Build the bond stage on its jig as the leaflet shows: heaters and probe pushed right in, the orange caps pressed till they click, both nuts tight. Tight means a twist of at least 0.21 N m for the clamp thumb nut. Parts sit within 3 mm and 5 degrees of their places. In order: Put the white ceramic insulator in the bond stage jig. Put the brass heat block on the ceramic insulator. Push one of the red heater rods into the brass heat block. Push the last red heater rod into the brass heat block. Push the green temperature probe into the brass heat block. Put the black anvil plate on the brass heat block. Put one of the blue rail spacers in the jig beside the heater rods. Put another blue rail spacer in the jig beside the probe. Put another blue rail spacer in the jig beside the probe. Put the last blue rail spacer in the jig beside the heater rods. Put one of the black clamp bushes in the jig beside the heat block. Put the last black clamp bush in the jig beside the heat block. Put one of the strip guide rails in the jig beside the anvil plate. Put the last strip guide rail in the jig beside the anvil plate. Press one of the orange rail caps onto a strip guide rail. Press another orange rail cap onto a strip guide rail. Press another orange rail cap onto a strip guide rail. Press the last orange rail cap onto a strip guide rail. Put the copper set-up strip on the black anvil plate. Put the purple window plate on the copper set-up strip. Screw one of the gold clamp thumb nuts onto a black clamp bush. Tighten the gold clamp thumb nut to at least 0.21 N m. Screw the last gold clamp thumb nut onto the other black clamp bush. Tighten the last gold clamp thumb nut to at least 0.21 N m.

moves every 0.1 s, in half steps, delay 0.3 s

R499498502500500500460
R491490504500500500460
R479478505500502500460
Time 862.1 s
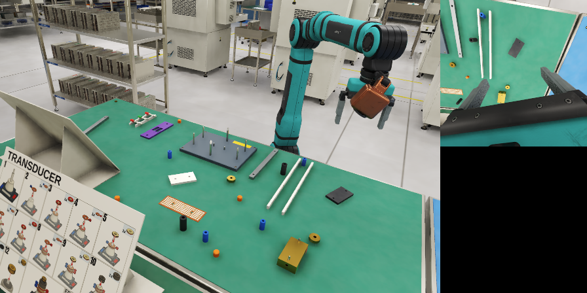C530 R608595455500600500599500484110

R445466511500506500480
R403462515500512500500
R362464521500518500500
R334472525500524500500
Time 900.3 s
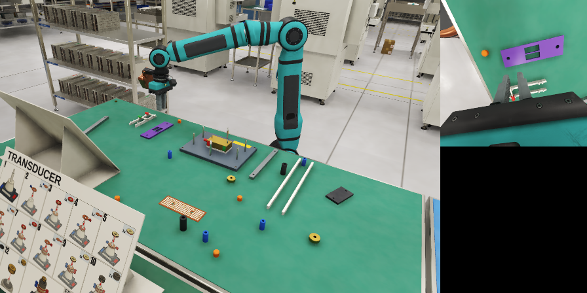C530 R438646583499600497449497414017

R445530553
R471524530
R487514513
R496508507
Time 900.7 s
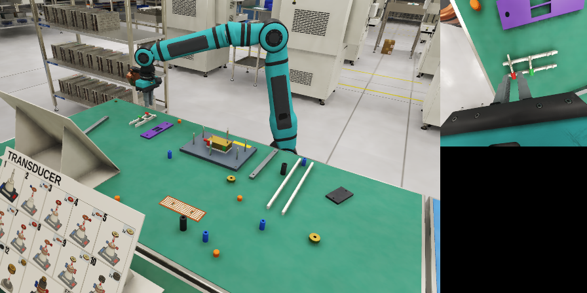C530 R424650596500600500449500414017

hold
R501500503
hold
hold
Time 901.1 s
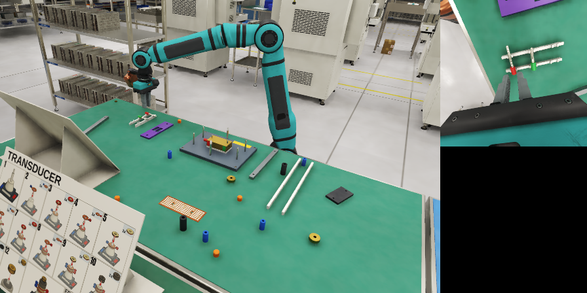C530 R422652598500600500449500414017

R502510501
R502524501
R502536501
R501538503
R502534501
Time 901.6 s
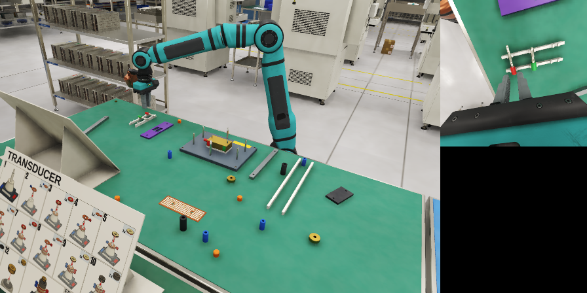C530 R422654598500600500449500414017

R504528502
R502518501
hold
hold
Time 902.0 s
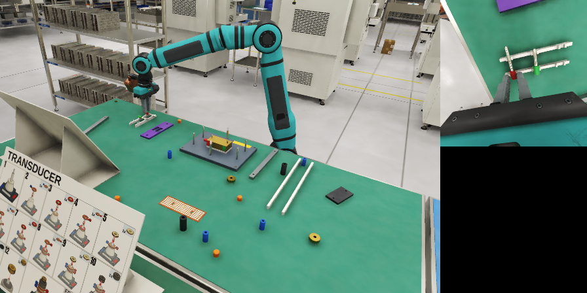C530 R422660598500600500449500414017

hold
hold
R502498501500502500483
hold
hold
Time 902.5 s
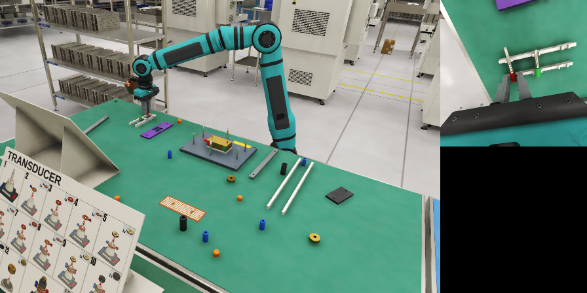C530 R422661598500600500449500414017

hold
R502490501
R502472501
R509454491
R522438473500500500500
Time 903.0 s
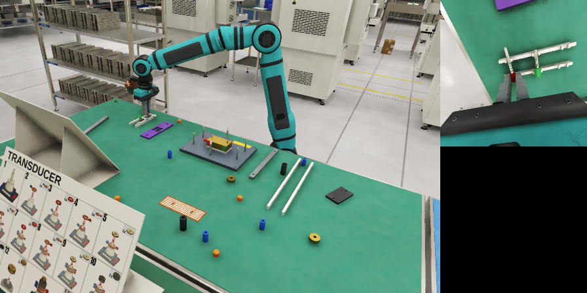C530 R422661598500600500449500414011

R542442443501500498500
R568454409504498497500
R589472383506498496500
R610484374507498495500
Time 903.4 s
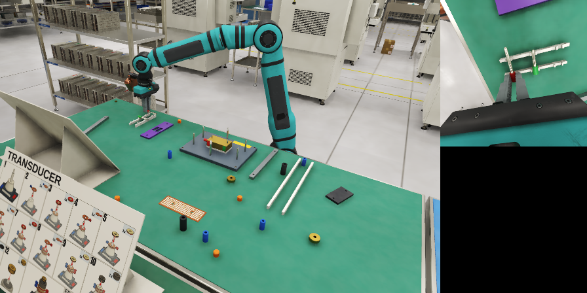C530 R423655596500600500449500414011

R624492376507500495500
R635496382507500495500
R641496387507500495500
R647496392508500493500
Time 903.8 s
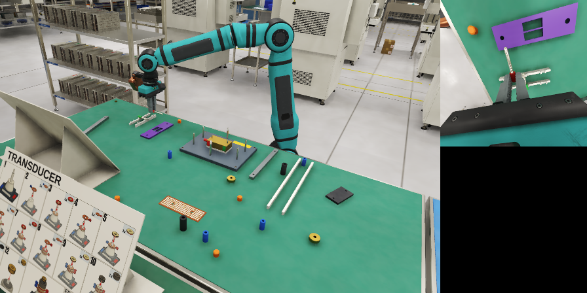C530 R436651579502600504449504414011

R650498396508500493500
R653498399508500493500
R648504404
R640508411504500496500
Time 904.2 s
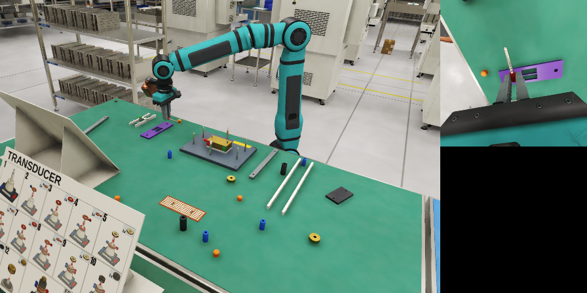C530 R457650562504600509449510414011

R617516426
R585522446
R552522468
R529518483
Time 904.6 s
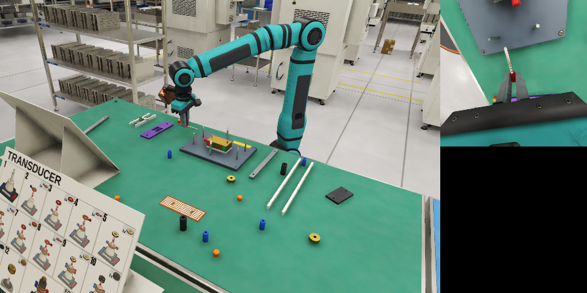C530 R478651547506599513450514415011

R514510494
hold
hold
hold
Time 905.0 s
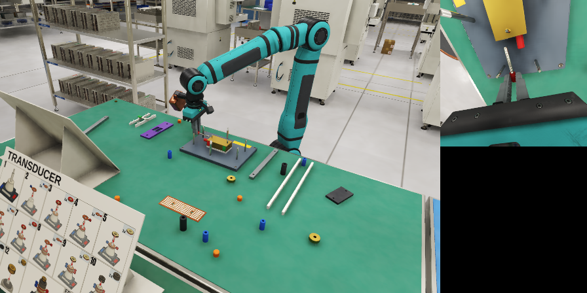C530 R487654541507599513450515415011

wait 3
R504498500
R508498497
R512498495
R514496494
R517496493
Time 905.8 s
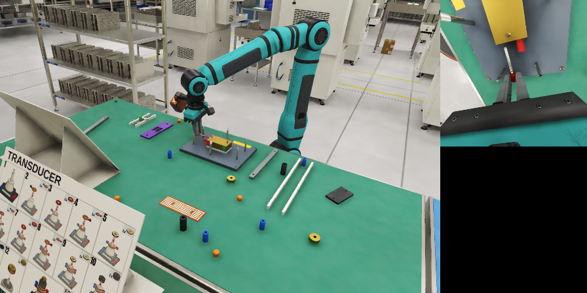C530 R487655541508599513450515415011

R517496493
R517498493
R515498492498500499500
R514498494
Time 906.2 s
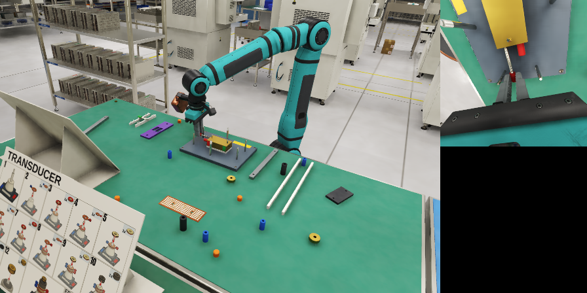C530 R489655540507599513450515415011

R514498494
R516498495
R517498493
R517498493
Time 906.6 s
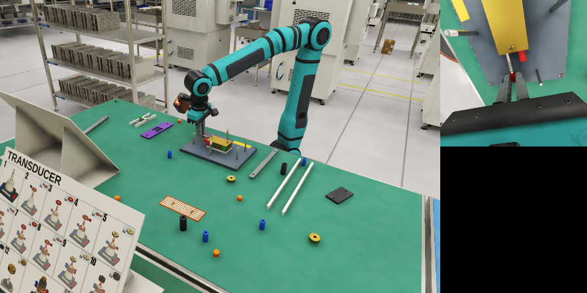C530 R491655539508599512450515415011

R517496493
R517496493
R517496493
R517498493
